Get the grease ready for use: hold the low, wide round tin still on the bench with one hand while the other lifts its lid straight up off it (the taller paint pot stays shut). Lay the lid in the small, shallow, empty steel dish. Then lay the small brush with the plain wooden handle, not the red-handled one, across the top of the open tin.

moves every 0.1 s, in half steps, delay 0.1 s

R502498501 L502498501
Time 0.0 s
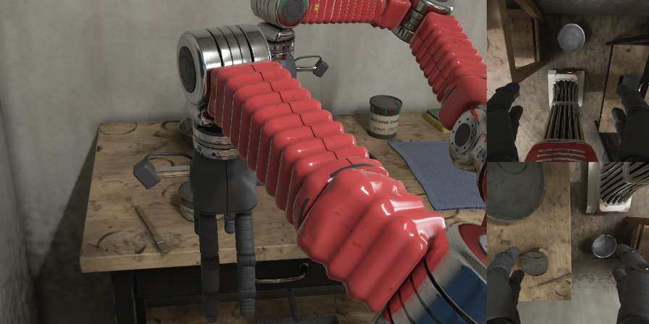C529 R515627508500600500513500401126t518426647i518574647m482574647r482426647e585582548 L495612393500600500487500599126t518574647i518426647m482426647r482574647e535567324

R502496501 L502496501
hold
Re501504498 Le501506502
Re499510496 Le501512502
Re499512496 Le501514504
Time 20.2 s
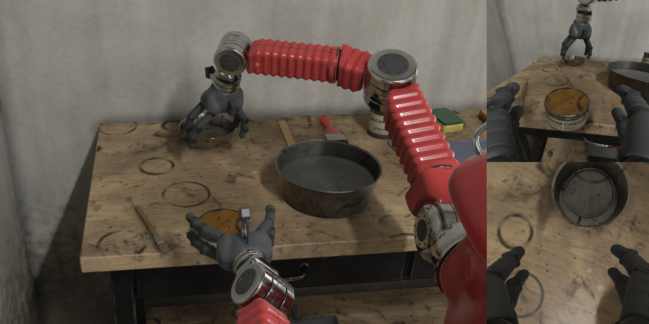C529 R486667579484595526589502546125t519430647i518570647m482570647r482430647e575613543 L497666490479514597598500521126t518574647i518426647m482426647r482574646e516663352

R511494372483512493500i500502500
R513494375483510493500
R511492372483510493500
R511494374483512493500
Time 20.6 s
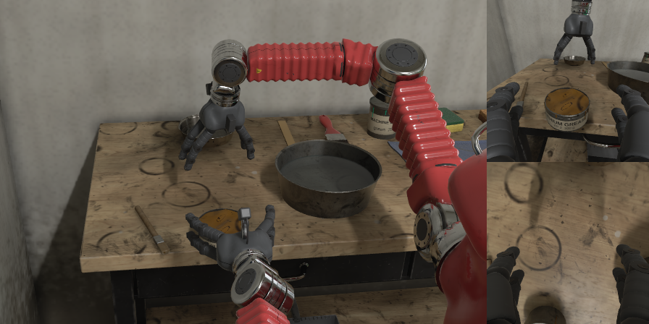C529 R489666551491598517592502539126t519426647i518574647m482574647r482426647e576607540 L497666490479514597598500521126t518574647i518426647m482426647r482574646e516663352

R511492372483512493500
R512494377483512493500
R511494389485510494500
R507494402487508494500
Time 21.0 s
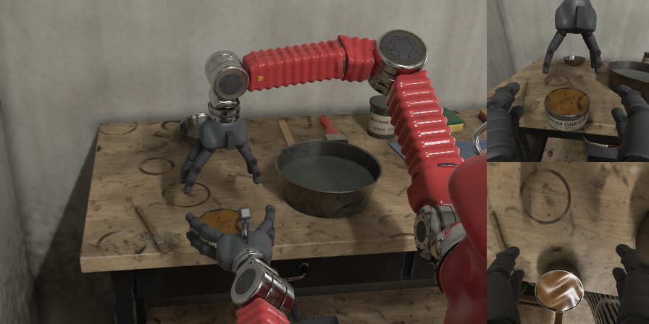C529 R491665524497600507595501530126t519426647i518574647m482574647r482426647e573602537 L497666490479514597598500521126t518574647i518426647m482426647r482574646e516663352

R505494424488506497500
R506496441490506497500
R504496466
hold
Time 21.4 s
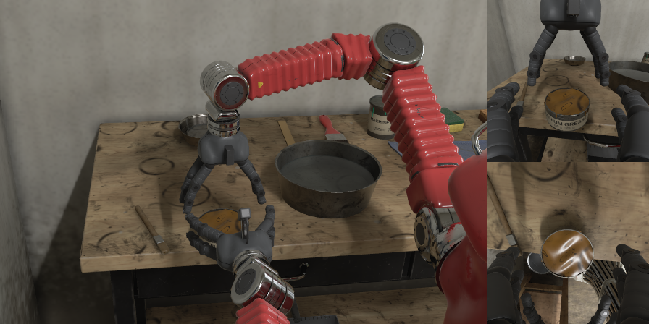C529 R493665509500600501597500525126t519426647i518574647m482574647r482426647e570599534 L497666490479514597598500522126t518574647i518426647m482426647r482574646e516663352

hold
hold
hold
hold
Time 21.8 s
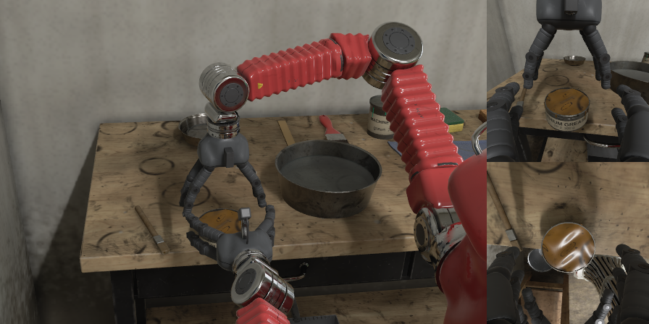C529 R492665508500600500597500525126t519426647i518574647m482574647r482426647e570599534 L497666490479514597598500521126t518574647i518426647m482426647r482574646e516663352

R502526501t500503500i500497500m500497500r500503500
R504554501t500506500i500493500m500494500r500506500
R504562501t500509500i500491500m500491500r500509500
R504556499t500510499i500490499m500490499r500510499
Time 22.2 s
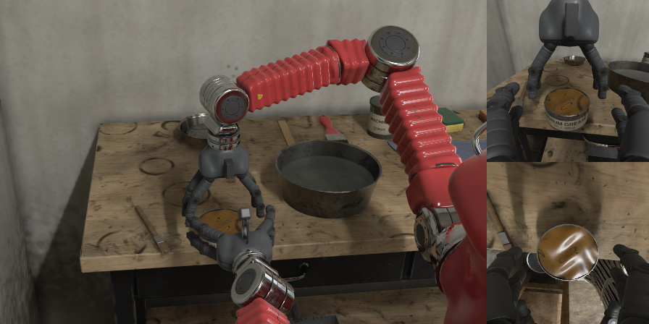C529 R493674509500600500597500525118t519432647i518567647m482567647r482433647e569602536 L496666490479514597598500522126t518574647i518426647m482426647r482574646e516663352

R502540499t500509499i500490499m500490499r500511499
R502526501t500507500i500489500m500490500r500510500
R502512501t500506500i500489500m500490500r500510500
R502504501t500506500i500494500m500495500r500505500
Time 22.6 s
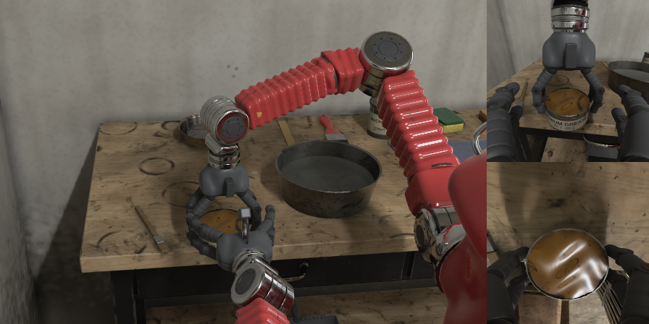C529 R493681508500600500597500525095t519443647i518554646m482555647r482445647e568605537 L496666490479514597598500522126t518574647i518426647m482426647r482574646e516663352

Rt500506500i500499500m500495500r500499500
Rt500504501i500485500m500486500r500515500
Rt500525500i500455493m500456494r500545494
Rt500545493i500433477m500434478r500567478
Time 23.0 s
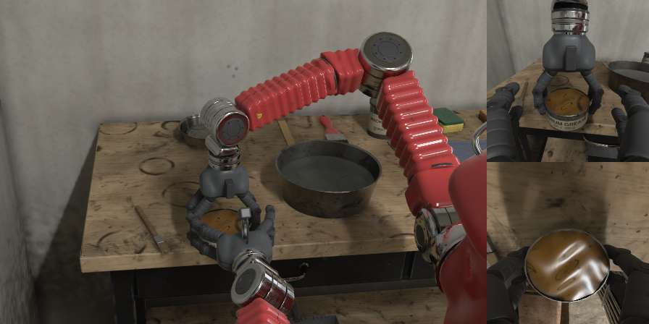C529 R493681509500600500597500525090t519445647i518551646m482551647r482446646e568605537 L497666490479514597598500521126t518574647i518426647m482426647r482574646e516663352

Rt500551489i500430471m500430472r500573471
hold
Ri500432472m500432473r500572472
Rt499545492i500436476m500436477r500568477
R501498502t499539495i500442482m500443483r500560483
R495492517t499534496i500448486m500448487r500554487
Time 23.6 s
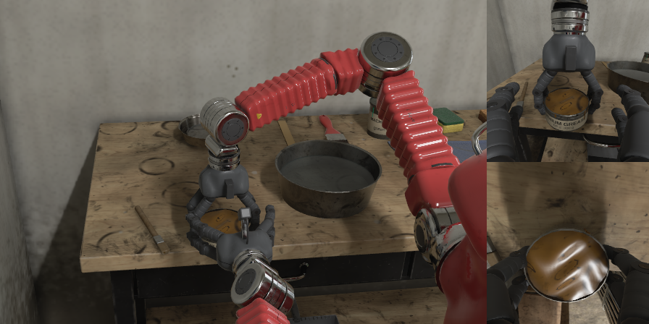C529 R493681509500600500597500525088t519446647i518550646m482551647r482447646e568605537 L497666490479514597598500521126t518574647i518426647m482426647r482574646e516663352

R488488536t499531497i500451488m500451489r500551489
R478488554t499530498i500453489m500453490r500550490
R473490565t499529498i500454490m500455491r500548491
R472490571t499529499i500455491
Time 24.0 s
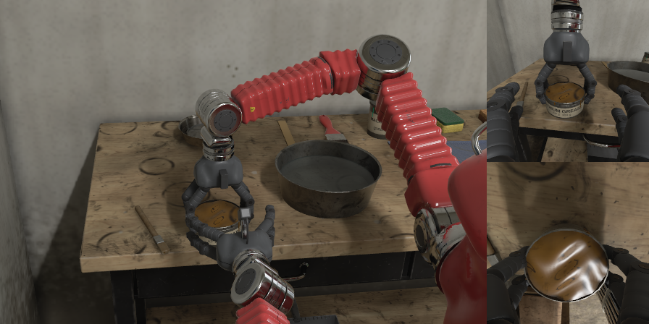C529 R488680519500600500597500525089t519445647i518550646m482551647r482447646e567607538 L497666490479514597598500521126t518574647i518426647m482426647r482574646e516663352

R473492571m500456492r500547492
R478496564t500530498i500453490m500454491r500550490
R481500553t500533497i500450488m500451489r500553488
R485502539t499535496i500448486m500448487r500556486
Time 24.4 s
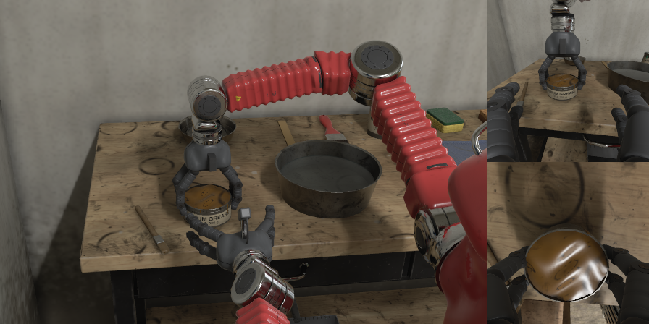C529 R483681533500600500597500525089t519445647i518550647m482551647r482447646e564610539 L497666490479514597598500522126t518574647i518426647m482426647r482574646e516663352

R491502524t499536496i500447485m500447486r500557485
R496500513
Ri500447486r500556486
hold
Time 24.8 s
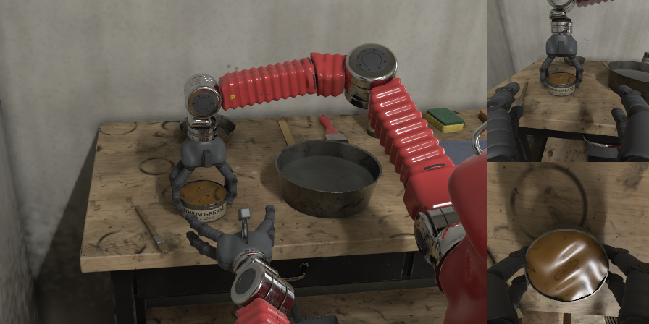C529 R481681537500600500597500525088t519445647i518550646m482551647r482447646e563611539 L497666490479514597598500522126t518574647i518426647m482426647r482574646e516663352

Rt499535496i500448486m500448487r500555487
R502498499t500526499i500459493m500460493r500543494
Rt500509501i500486500m500486500r500515501
Rt500499500i500500501m500500501r500500501
Ri500501500m500501500r500499500
hold
Rt499500500i500500499m500501500
Rt500498500i500502500m500502500r500498500
R502498501t500495500i500506500m500505500r500495500
Rt500497500i500507500r500495500
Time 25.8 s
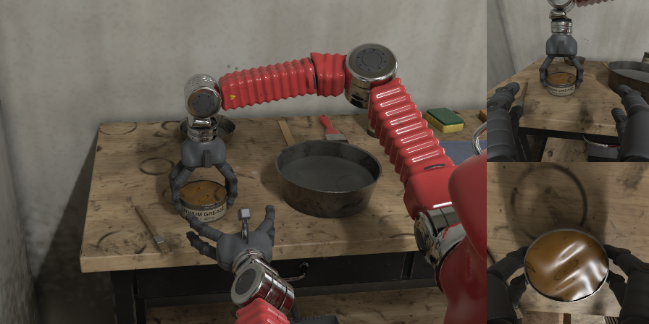C529 R481681537500600500597500525096t519442647i518554646m482554647r482443647e563611539 L497666490479514597598500521126t518574647i518426647m482426647r482574646e516663352

Rt499500500i500504500r500498500
R500492500t500502500i500501500r500501500
R500470500t500502500r500502500
R502448501r500502500
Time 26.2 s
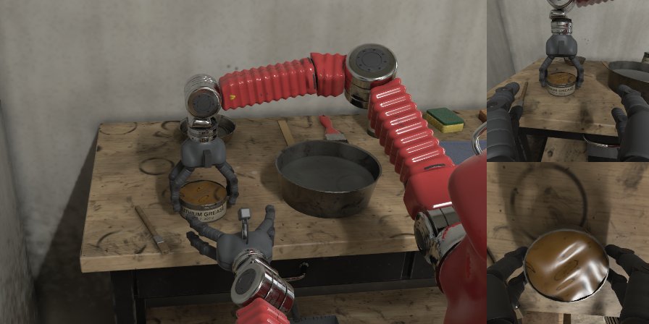C529 R481681537500600500597500525102t518441647i518559646m482558647r482440647e563610539 L497666490479514597598500521126t518574647i518426647m482426647r482574646e516663352

R502440499
R502446501
R502466501
hold
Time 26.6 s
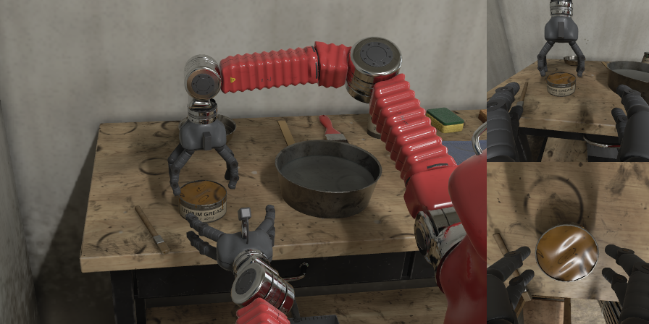C529 R481669537500600500597500525101t519441647i518559646m482558647r482442647e563606537 L497666490479514597598500521126t518574647i518426647m482426647r482574646e516663352

hold
hold
R476492481500494500500t500503500i500496500m500497500r500504500
R449486459500488500500t500507500i500493500m500494500r500507500
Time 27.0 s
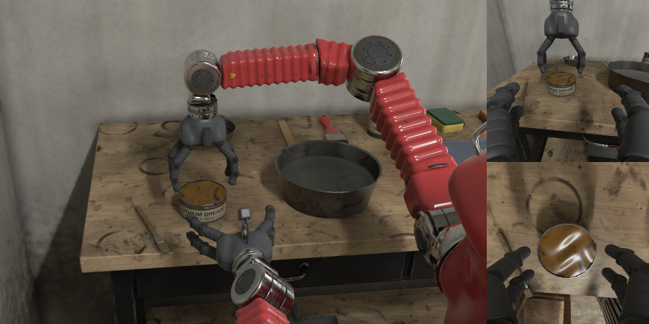C529 R480669535500600500596500527100t519442647i518558646m482558647r482442647e561606536 L497666490479514597598500522126t518574647i518426647m482426647r482574646e516663352

R429490442500482500500t500509500i500490500m500490500r500510500
R422500436499480502500t500509500i500489500m500489500r500511500
R427514442499482502500t500507500i500488500m500489500r500511500
R438522449499484502500t500505500i500488500m500489500r500511500
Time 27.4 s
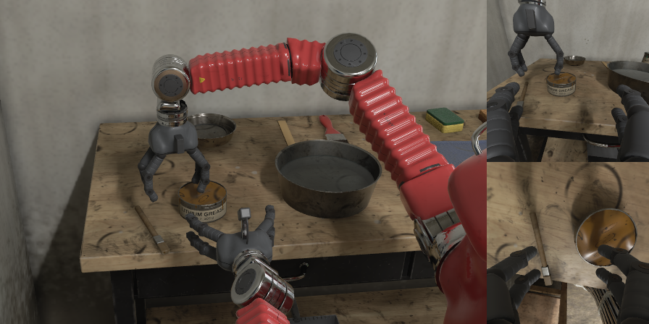C529 R464669523500600500592499539077t519453647i518545646m482546647r482455647e545602526 L497666490479514597598500522126t518574647i518426647m482426647r482574646e516663352

R453522462499488502500t500505500i500488500m500488500r500512500
R468514472499492502500t500506500i500489500m500488500r500512500
R484506485t500507500i500489500m500488500r500512500
Rt500509500i500490500m500490500r500510500
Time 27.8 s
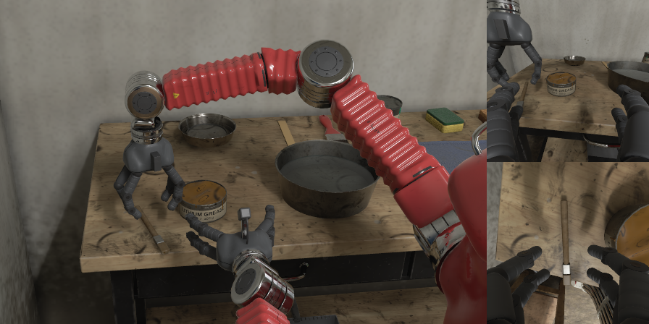C529 R456673516500600500589500545059t519459647i518533647m482534647r482467647e538603521 L497666490479514597598500522126t518574647i518426647m482426647r482574646e516663352

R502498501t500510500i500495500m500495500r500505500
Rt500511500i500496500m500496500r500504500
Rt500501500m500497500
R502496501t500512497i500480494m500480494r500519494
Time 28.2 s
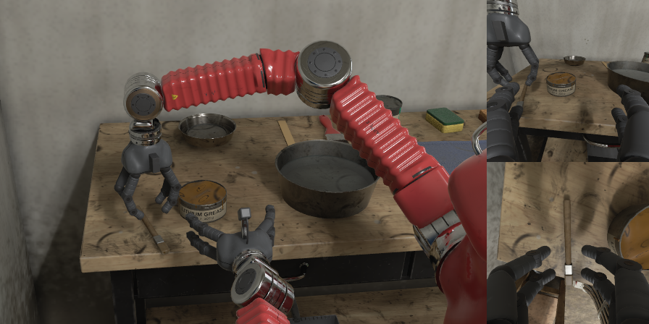C529 R456673516500600500589500545039t519471647i518526646m482525647r482475647e537604520 L496666490479514597598500521126t518574647i518426647m482426647r482574646e516663352

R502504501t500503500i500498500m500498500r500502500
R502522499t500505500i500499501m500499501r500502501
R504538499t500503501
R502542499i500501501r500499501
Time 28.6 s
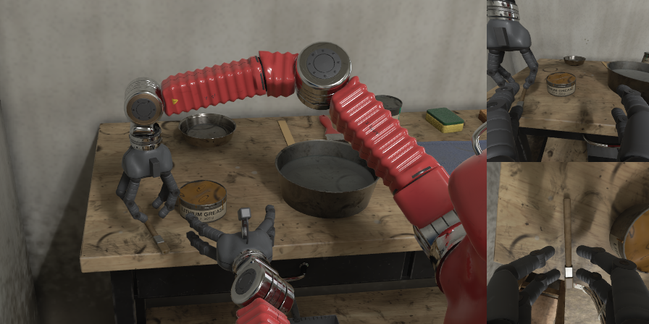C529 R456678516500600500589500545028t519477646i518521646m482520647r482480646e537605521 L496666490479514597598500522126t518574647i518426647m482426647r482574646e516663352

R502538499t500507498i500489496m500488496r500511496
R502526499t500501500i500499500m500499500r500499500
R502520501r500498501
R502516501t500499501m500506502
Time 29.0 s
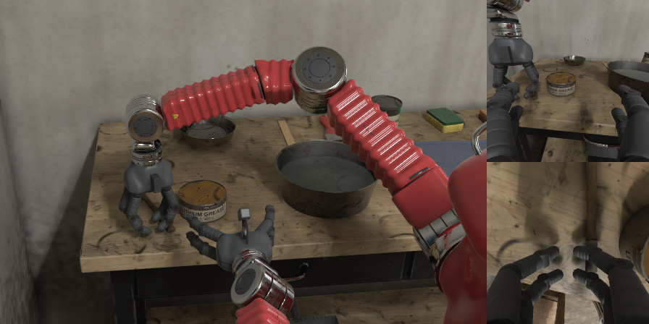C529 R456685516500600500589500545021t519480646i518517646m482517646r482482646e536607522 L497666490479514597598500522126t518574647i518426647m482426647r482574646e516663352

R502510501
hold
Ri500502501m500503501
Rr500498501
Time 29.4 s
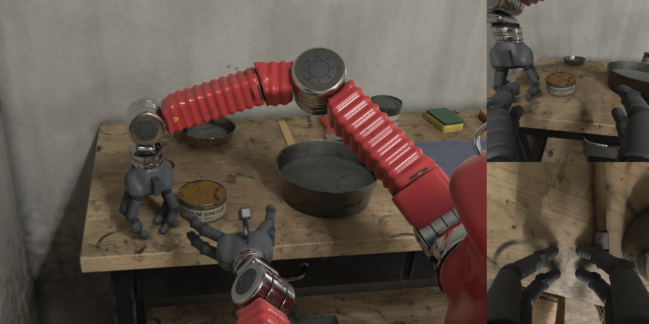C529 R456686516500600500589500545022t519480646i518519646m482518646r482482646e536607522 L497666490479514597598500522126t518574647i518426647m482426647r482574646e516663352

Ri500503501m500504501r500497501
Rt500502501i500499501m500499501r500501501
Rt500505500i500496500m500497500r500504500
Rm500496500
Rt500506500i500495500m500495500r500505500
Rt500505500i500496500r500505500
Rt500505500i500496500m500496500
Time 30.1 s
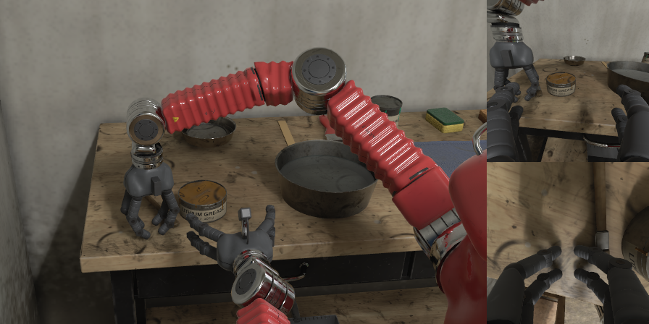C529 R456686516499600500589501545013t519486647i518515646m482515646r482485647e536607522 L497666490479514597598500522126t518574647i518426647m482426647r482574646e516663352

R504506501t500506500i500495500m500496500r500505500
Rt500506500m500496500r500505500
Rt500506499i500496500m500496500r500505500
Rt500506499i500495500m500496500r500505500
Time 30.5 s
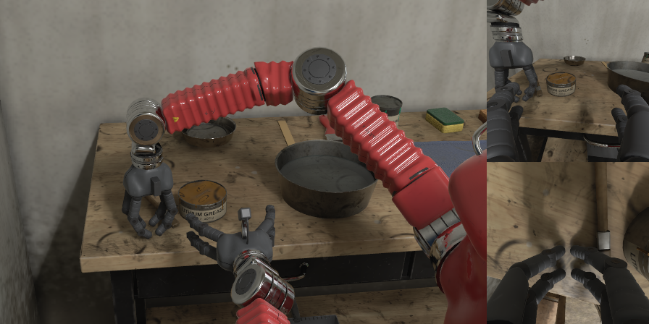C529 R455686515499600500589501545003t519491647i518510646m482511646r482490647e536607522 L497666490479514597598500521126t518574647i518426647m482426647r482574646e516663352

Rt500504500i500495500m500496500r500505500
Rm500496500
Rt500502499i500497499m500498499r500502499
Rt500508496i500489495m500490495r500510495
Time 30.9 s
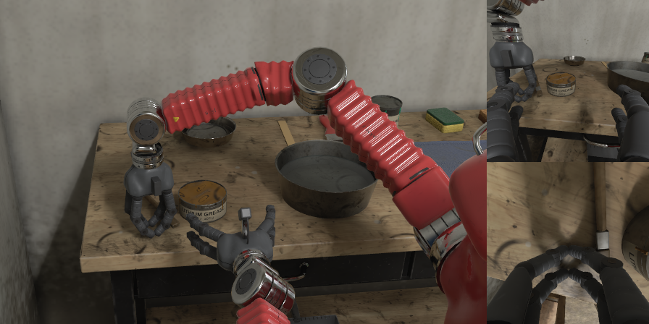C529 R456686516499600500589501545000t519494647i518508647m482507647r482494647e536607522 L497665490479514597598500521126t518574647i518426647m482426647r482574646e516663352

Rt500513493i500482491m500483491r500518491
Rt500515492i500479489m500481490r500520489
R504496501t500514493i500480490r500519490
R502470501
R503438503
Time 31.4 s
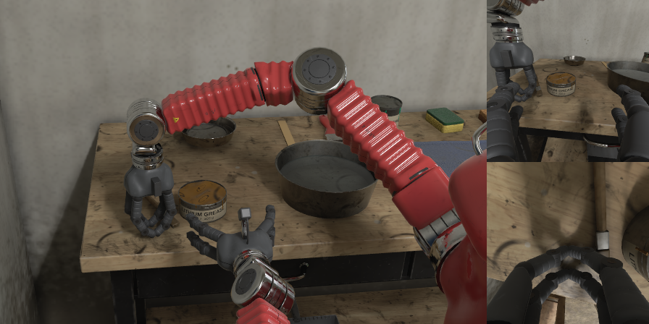C529 R456685516500600500589500545000t519496646i518506646m482506646r482496646e536607522 L496666490479514597598500521126t518574647i518426647m482426647r482574646e516663352

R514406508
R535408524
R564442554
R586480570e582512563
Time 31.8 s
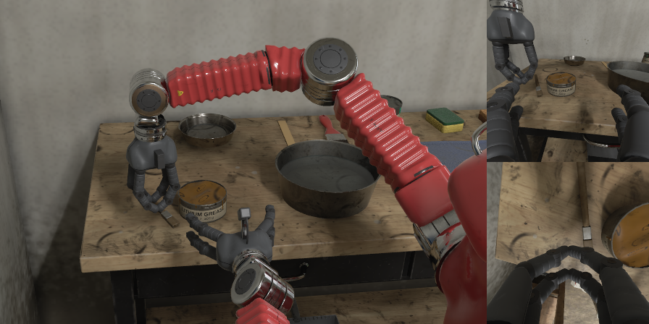C529 R461668519499600500589501545000t519496646i518506646m482506646r482496646e545602525 L497665490479514597598500521126t518574647i518426647m482426647r482574646e516663352

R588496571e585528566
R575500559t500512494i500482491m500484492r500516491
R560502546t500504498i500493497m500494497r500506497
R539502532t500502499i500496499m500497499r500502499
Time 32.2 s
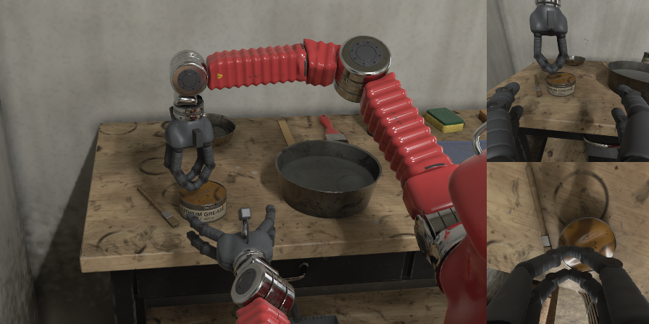C529 R478668533499600500589501545000t519496646i518506646m482506646r482495646e562608537 L497666490479514597598500521126t518574647i518426647m482426647r482574646e516663352

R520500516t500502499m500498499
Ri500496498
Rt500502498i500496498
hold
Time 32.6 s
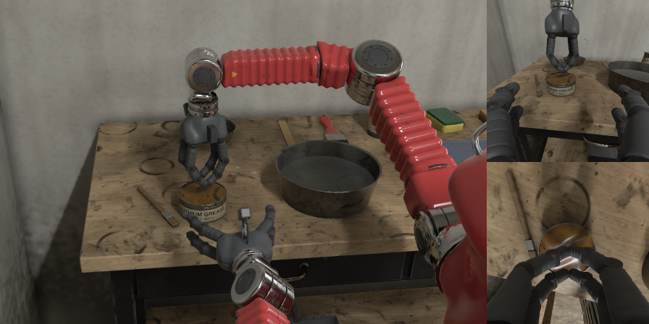C529 R481668537500600500589500545000t519495646i518507647m482507646r482494646e564609538 L496666490479514597598500521126t518574647i518426647m482426647r482574646e516663352

R491498502t500501499i500497499m500498499r500502499
R467496507500496500500t500495500i500504500m500504500r500495500
R440496514500492500500t500486501i500513501m500512501r500486501
R420502519500490500500t500483501i500517501m500516501r500483501
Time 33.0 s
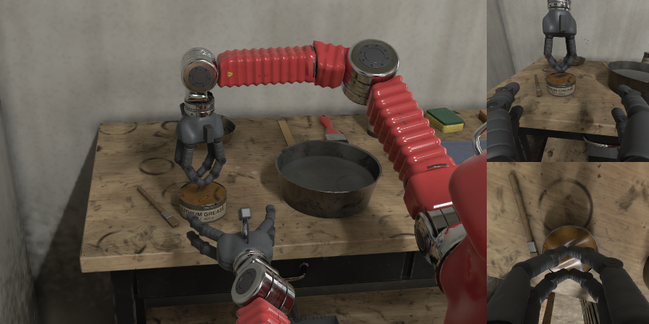C529 R476668538500600500588500547001t519491646i518508646m482509646r482492646e556607535 L497666490479514597598500522126t518574647i518426647m482426647r482574646e516663352

R415506520500490500500t500488500
R423510515500490500500i500507500m500507500r500493500
R436510513501492502500m500502500r500498500
R451510511501494502500i500500499
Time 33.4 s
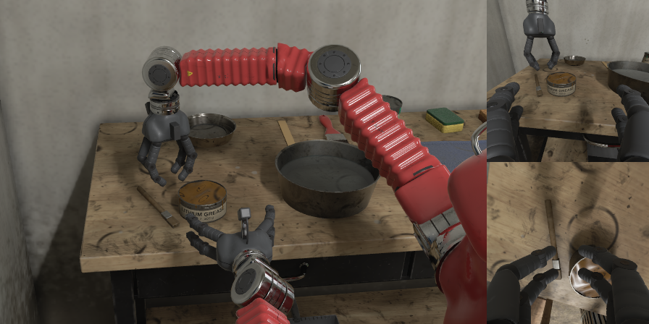C529 R459670541501600500584499553031t519477646i518523647m482523647r482477647e537610525 L496666490479514597598500522126t518574647i518426647m482426647r482574646e516663352

R469506508499496502500
R486502504t500501501i500499500m500499500
R498498501t500501500i500499500r500501500
Rt500501500
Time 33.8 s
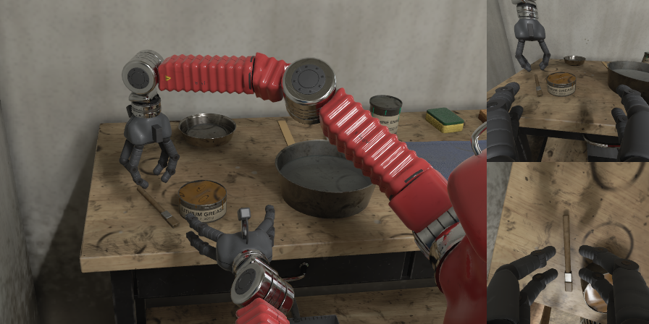C529 R453672543500600500583500555030t519477647i518523647m482523647r482477647e532612522 L496666490479514597598500522126t518574647i518426647m482426647r482574646e516663352

R502496501
R502504501t500503500i500497500m500497500r500503500
R502524501i500496499m500496499r500505499
R502540499t500500501i500499500m500499500r500501500
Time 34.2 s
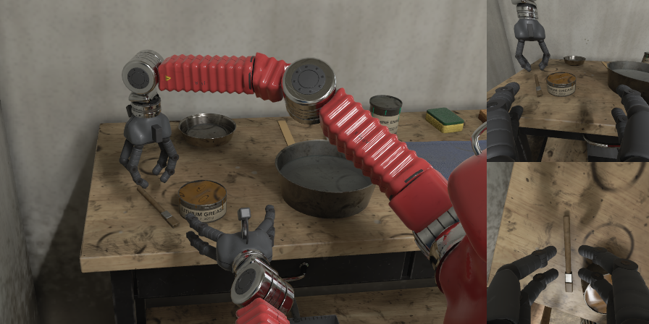C529 R453672543500600500583500555028t519478646i518522646m482522647r482478647e532612522 L496666490479514597598500521126t518574647i518426647m482426647r482574646e516663352

R502544499t500501500i500499500m500498500r500502500
R504538501t500506498i500492498m500491497r500509497
R502530501t500502500i500499500m500499500r500501500
R502522501r500498500
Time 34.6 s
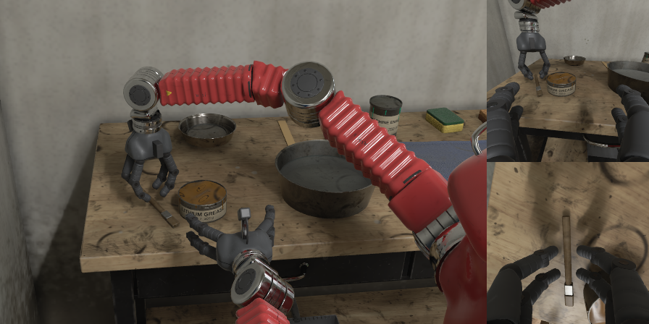C529 R453682543500600500583500555018t519483646i518517645m482516645r482485645e532616524 L497666490479514597598500521126t518574647i518426647m482426647r482574646e516663352

R502516499
R502510499t500499500
hold
R502500501
